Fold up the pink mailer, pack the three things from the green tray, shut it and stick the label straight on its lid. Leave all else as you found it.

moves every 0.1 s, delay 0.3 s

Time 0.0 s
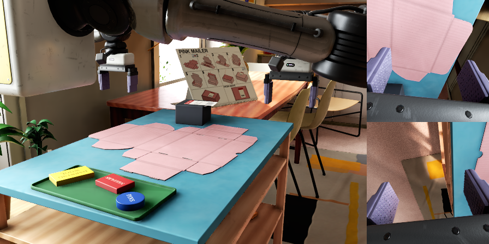C514 R566543464500600500410500544094e564506383 L450544526500600500410500544094e371507545

hold
R500499500 L500499500
R500495500e500495500 L500495500e500495500
R500490500e500490500 L500490500e500490500
R500485500e500484500 L500485500e500484500
R500482500e500481500 L500481500e500481500
R500477500e500478500 L500476500e500478500
R500473500e500477501 L500473500e501476500
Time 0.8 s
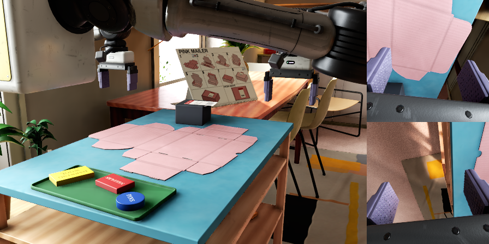C514 R566540464500600500410500544094e564502383 L450542526500600500410500544094e371503545

R500472500e500476501 L501473500e501475500
R500475500e500476500 L501475500e500475500
R500477500e500476500 L500477500e500476500
R500478500e500477500 L499478500e500477500
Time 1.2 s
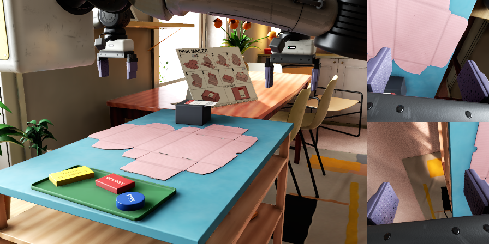C514 R566530464500600500410500544094e564492383 L450531526500600500410500544094e372493545

R500477500e500477500 L500477500e500478500
R500477500e500477500 L500477500e500478500
R500476500e500477500 L500477500e500477500
R500478500e500478500 L500479500e500477500
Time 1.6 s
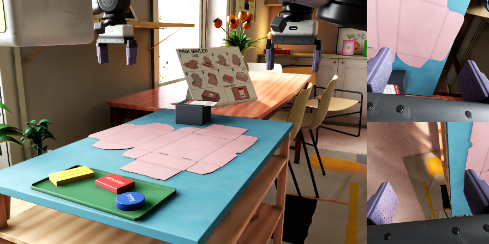C514 R566520464500600500410500544094e564483383 L450521526500600500410500544094e372483545

R500479500e500478500 L500478500e500478500
R500478500e500478500 L500477500e500478500
R500477500e500478500 L500477500e500477500
R500477500e500478500 L500478500e500477500
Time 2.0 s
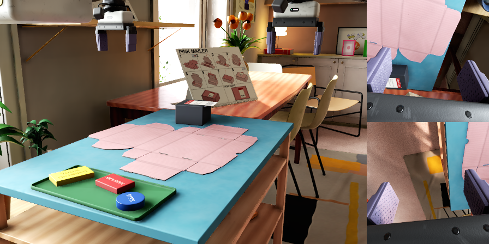C514 R566510464500600500410500544094e564473383 L450512526500600500410500544094e372474546

R500478500e500478500 L500478500e500478500
R500479500e500478500 L500479500e500479500
R500480500e500478500 L500479500e500479500
R500479500e500478500 L500479500e500479500
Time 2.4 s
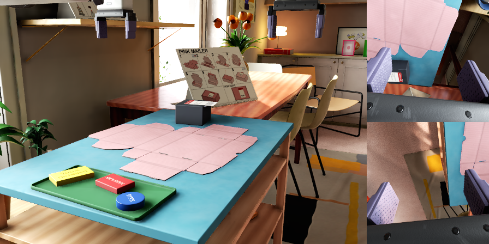C514 R566501464500600500410500544094e564464383 L450503526500600500410500544094e372464546

R500479500e500479500 L500479500e500479500
R500479500e500479500 L500480500e500479500
R500479500e500479500 L500479500e500479500
R500480500e500479500 L500480500e500480500
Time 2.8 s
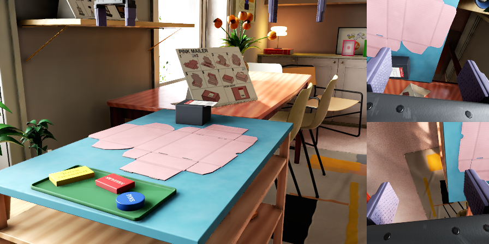C514 R566492464500600500410500544094e564455383 L450494526500600500410500544094e372456546

R500483500e500481500 L500483500e500482500
R500488500e499483500 L500488500e500485499
R500493500 L500493500e500491499
hold
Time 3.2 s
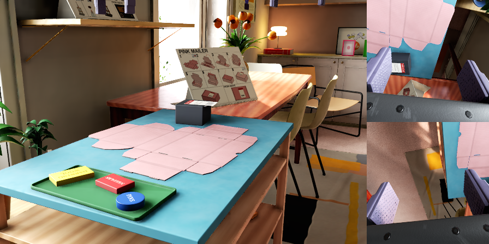C514 R566484464500600500410500544094e564446383 L450485526500600500410500544094e372447546

hold
hold
hold
hold
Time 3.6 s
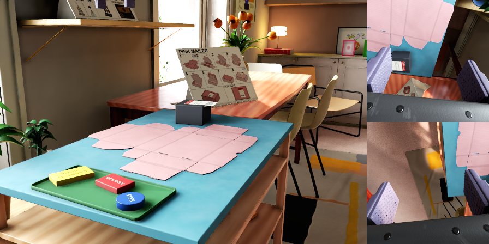C514 R566482464500600500410500544094e564444383 L450483526500600500410500544094e371445545

B502500503
B511500515
B524500533
B537499550
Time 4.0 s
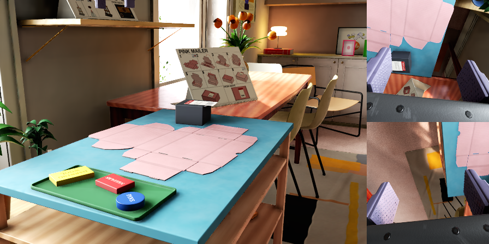C514 R566481464500600500410500544094e564444383 L450483526500600500410500544094e371445545

B545498560
B547496563
B541495556
B530495543
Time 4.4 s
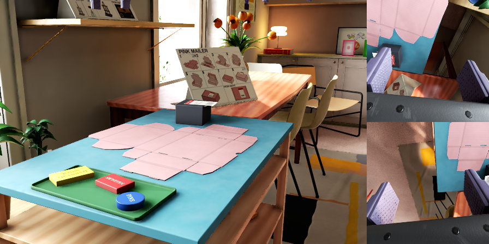C514 R565481495500600500405500532094e573444414 L442483541500600500405500532094e362445550

B514497523
hold
hold
hold
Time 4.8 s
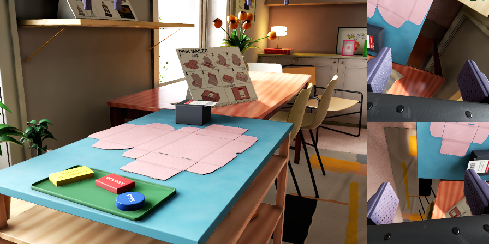C514 R562481525500600500402500520094e580444445 L434482556500600500402500520094e353445554

hold
hold
hold
R491509503500494500491 L498512499500502500460
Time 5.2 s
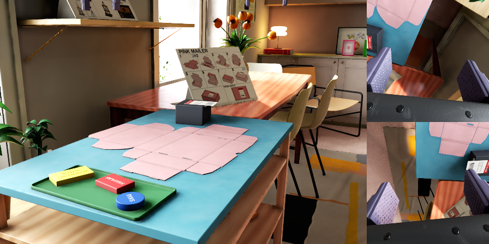C514 R561481524500600500402500520094e580444444 L434483555500600500402500520094e353445553

R481519508501487501500 L497527498500505500460
R470530512501484501500 L494542496500506500460
R465536513501484501500 L493550496500506500500
R461540515501484501500 L492556496500506500500
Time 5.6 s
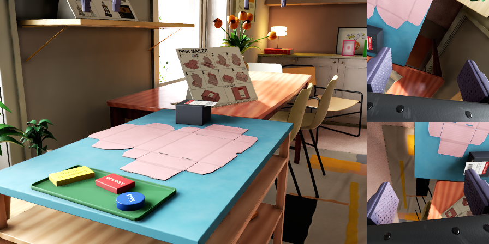C514 R558485525500600500401500512094e579447446 L433488554500600500403500523094e352448552

R460540516501485501500 L492557496500506500460
R460540516501485501500 L493556496500506500460e495522489
R460540515501484501500 L493556496500505500460e497522489
R460540515501484501500 L493556496500505500460e498522489
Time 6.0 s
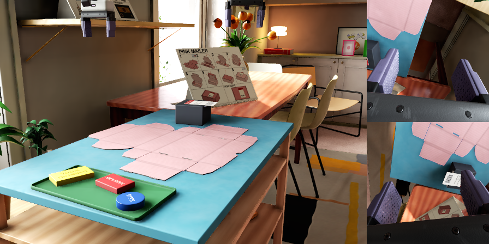C514 R542501531498600501401498489085e574459455 L430510553500600500405500532068e349459548

R460540515501485501500 L492557495500506500460e500523488
R460540516502485501500 L493556496501506500460e502522488
R460540516502485501500 L493556496501506499500e503522487
R460540515502484501500 L493556496500506499500e505523487
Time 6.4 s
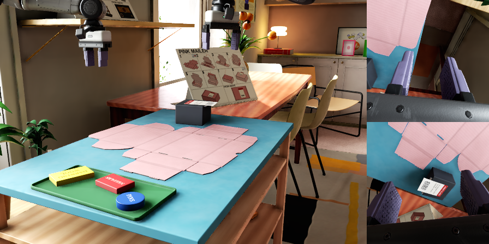C514 R526518538496600502406497467085e565472464 L427534551499600499408500540032e349468543

R460540515502484501500 L492556496500506500500e508523487
R461540516502484501500 L494556498500506500500e511522487
R461539516502485500500 L494554499500505500500e514521487
R460540516502485500500 L495545500500503500500e513518489
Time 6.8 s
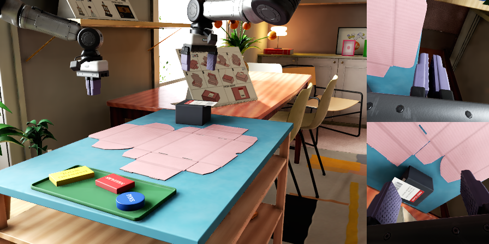C514 R509535544494600503416497446085e554482473 L424558549500600500412500547000e351478538

R460540515502485501500 L496534501e511514491
R461540515502484501500 L498518501
R463541515502485500500
R468545513502486500500
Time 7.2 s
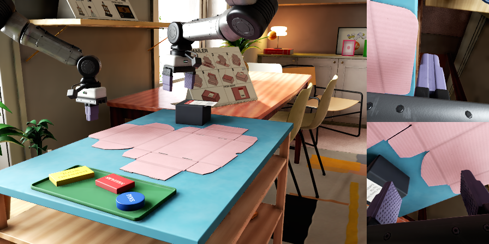C514 R492552551493600504430498429085e540490482 L422577549499600499415500552000e357485533

R474547510502488500500
R485543505502493501500
R494534502501497500500 L501500500
R500519501
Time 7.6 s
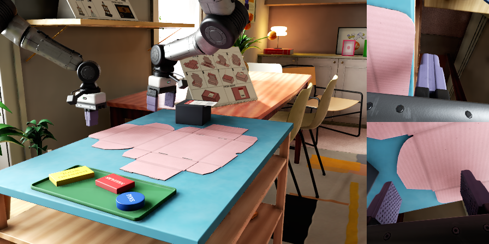C514 R479570557491600505446499416085e523496489 L422578549500600500414500552000e357486533

hold
hold
hold
hold
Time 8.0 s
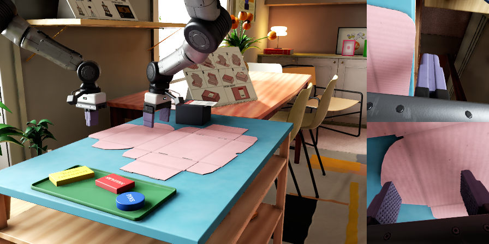C514 R477579557491599505448500414085e517498491 L422578549500600500414500552000e357486533

hold
R500511500 L501506500500501500500
R500519499 L502511499
R500516498 L501510498
hold
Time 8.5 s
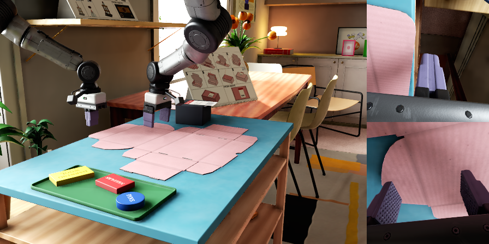C514 R477579557491599505448500415085e516498491 L422579549500600500414500552000e358486532

hold
hold
hold
hold
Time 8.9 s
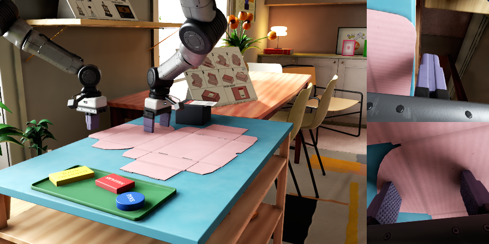C514 R477584557491600505448500415085e514498491 L423582549500600500415500552000e359487532

R500505500 L497506493
R500506500 L495512487501500499500
R500507500 L497511486
L502503494500500500500
L505499497
L505497497
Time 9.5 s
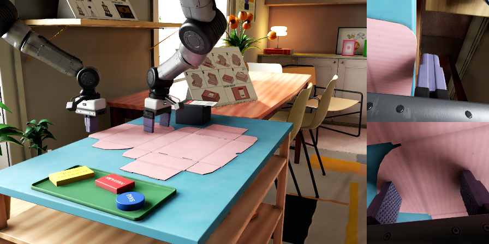C514 R477584557492600505448500415085e513498491 L422585545500600500415500552000e358490529

L504491497
L505484496
L508478495
L511476493e498491508
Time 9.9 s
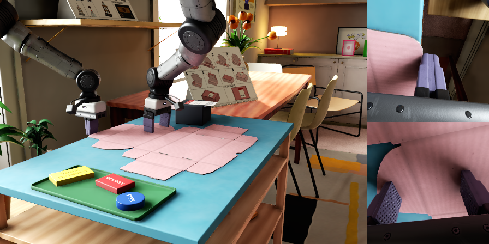C514 R477584557492600505448500415085e513498491 L423585544500600500415500552000e359490530

R500506500501501502500 L515478492
L518482490
L517488491
L515494492
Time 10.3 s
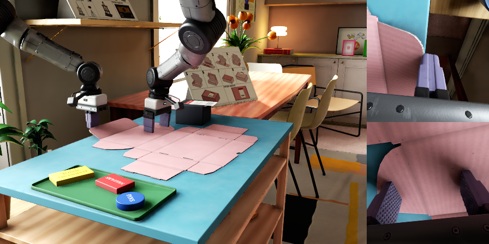C514 R477584557492600504448500414085e514498491 L425576542499600500415499552000e358486532

L511499494
L507500495500499498500
L501494492500489498500
L496488486500477499500
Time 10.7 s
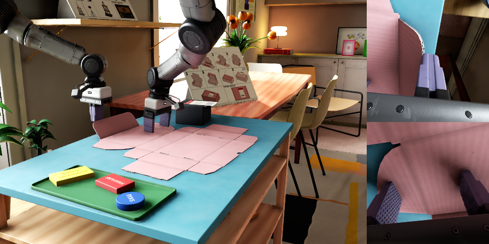C514 R477584557492600505448500415085e514498491 L429572540499600500414499552000e359486533

L499487473499470500500
L506489464500469500500e495513485
L518495456500470499500e506519481
L524501455500470500500e515524476
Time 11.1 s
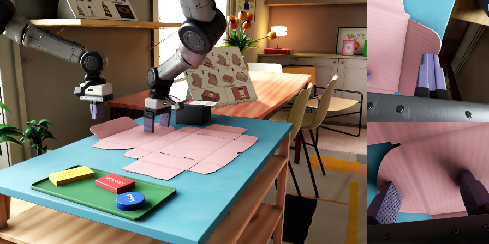C514 R477584557492600505448500415085e514498491 L429568536500600501406500533000e355488530

L527505455500470500500e520528472
L527505456500470500500e522527469
L526505456500470500500e522526466
L527505456500469500500e523524464
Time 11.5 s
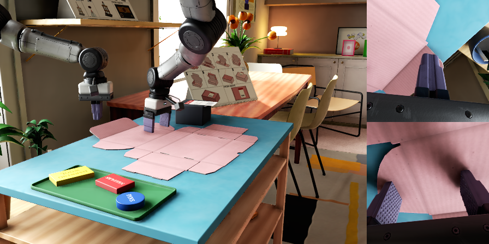C514 R477584557492600505448500415085e513498491 L437567518500600500401500490000e360498520

L527505455500469500500e524523461
L527505456500470500500e524520460
L526508456500470500500e525517457
L525513459500472500500e524514457
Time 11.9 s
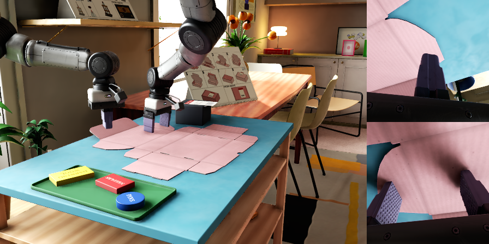C514 R477584557491600505448500415085e514498491 L448569500500600500415500448000e369508505

L518522470500480499500e520510466
L511528483500489499500e514506479
L503520494500495500500
hold
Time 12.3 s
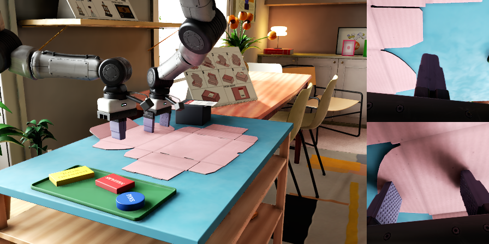C514 R477584557491600505448500415085e513498491 L459573482500600500442500418000e379514488

hold
hold
hold
hold
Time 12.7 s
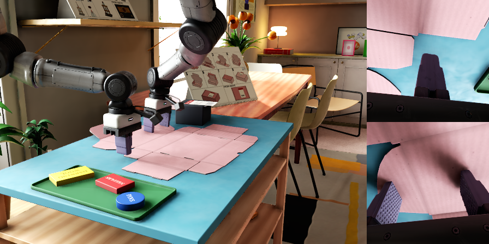C514 R477584557491600505448500415085e514498491 L461580479500600500448500415000e381515486

L498500500
hold
hold
hold
L503511501
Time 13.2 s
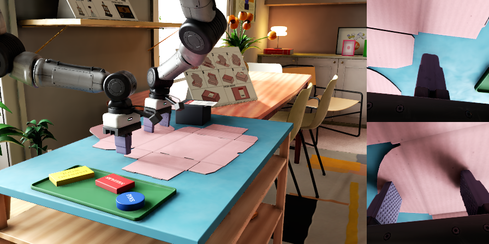C514 R477584557491600505448500415085e514498491 L460580479500600500448500415000e381515486

L506519502500499500500
L507515504
L505505506
L504500508
L505499509501500500500
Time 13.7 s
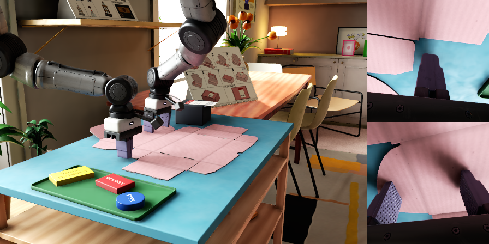C514 R477584557491600505448500415085e514498491 L462585480500600500449500414000e384515485

L503496507502500499500
L503492507504500497500
L503490507508500495500
L503488507511500493500e489503489
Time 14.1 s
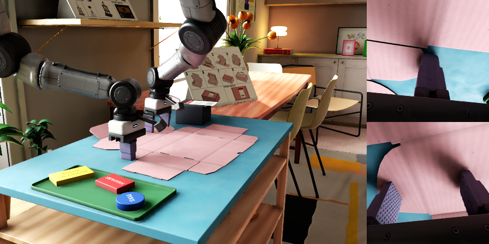C514 R477584557491600505448500415085e514498491 L463585482500600500449500414000e386514485

L504487509510499494500e490504484
L505485511507499496500e494503486
L508484516505500498500e501501497
L511485522
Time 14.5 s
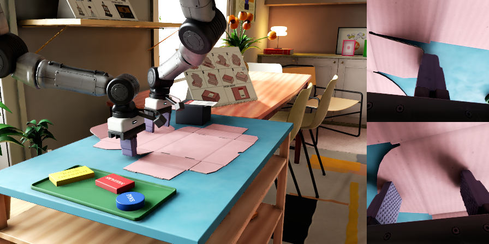C514 R477584558491599505448500414085e513498491 L464581483507599510449512415000e382515482

L514487528501500499500
L517492533500500500500
L516495529498500501500
L514497524498500501500
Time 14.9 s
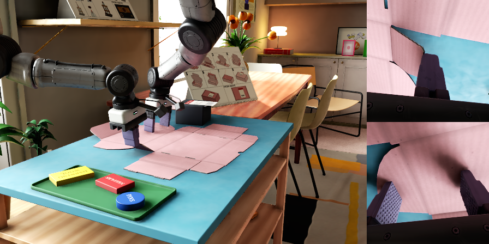C514 R477584558491599505448500414084e513498491 L467574487508599514450517415000e383515482

L513503523e517493515
L512509522
L511516519
L509520514
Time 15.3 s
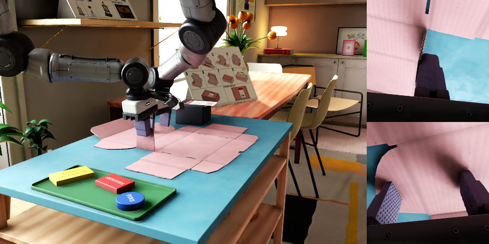C514 R477584558491599505448500414085e513498491 L474572500507599512450514415000e391513488

L506521509
L503519506
L501512502
hold
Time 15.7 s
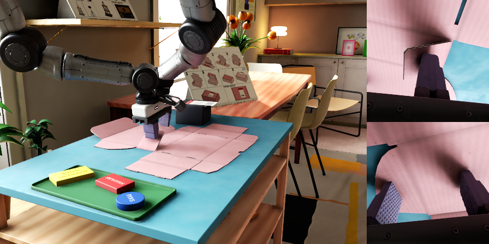C514 R477584558491599505448500414085e513498491 L479579507507599512450514415000e398510490

hold
hold
hold
L500493500498500497540
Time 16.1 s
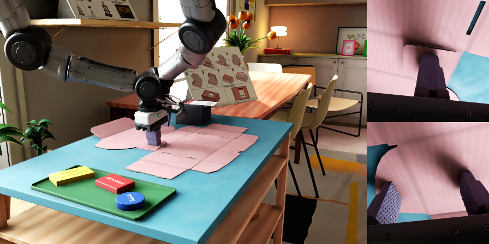C514 R477584558491599505448500414085e513498491 L479583508507599513450514415000e400510490

L502485501495501493500
L505476502488501484500e474503509
L507469500482502475500e465504510
L504462500479502470500e460504508
L500462495479502470500e460504503
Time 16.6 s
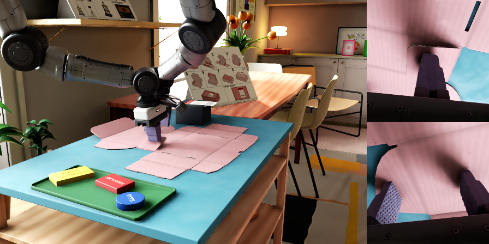C514 R477584558491599505448500414085e513498491 L480577509518598504450513414000e394511492

L491472487478502470500
L483486480477503470500
L481496479477503470500
L486499484479503472500
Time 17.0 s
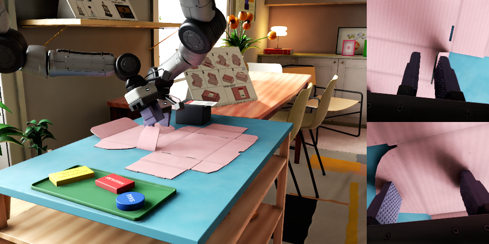C514 R477584558491599505448500414085e513498491 L481563507556579476452507413033e378513493

L493500491486501482500
hold
hold
hold
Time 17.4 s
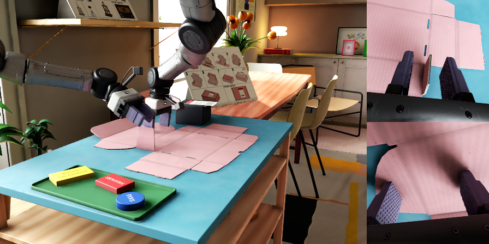C514 R477584558491599505448500414085e513498491 L474562501577545456450500413040e369515487

L499500499
hold
L500505498
L503513497
L506521496500500499500
L507525495
